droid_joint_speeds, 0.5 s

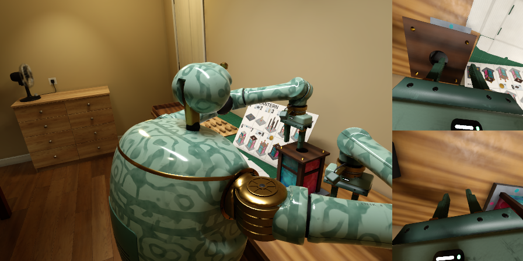R joints 103 59 -86 119 133 -117 -91, 441 -263 141, -1 0 -100, -17 99 0, 39. L joints 112 1 -84 59 141 -126 -88, 568 -6 223, -1 0 -100, 19 98 0, 58. Torso joints 257. Base. Camera -239 -497 660, 53 76 -39, 80 -59 -6

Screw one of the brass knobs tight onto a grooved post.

[0.00, 0.00, 0.00, 0.00, 0.00, 0.00, 0.00, 0.65, 0.22, 0.01, -0.19, -0.13, 0.26, 0.00, 0.71, 0.68, 0.000, 0.000, 0.000, 0.000]
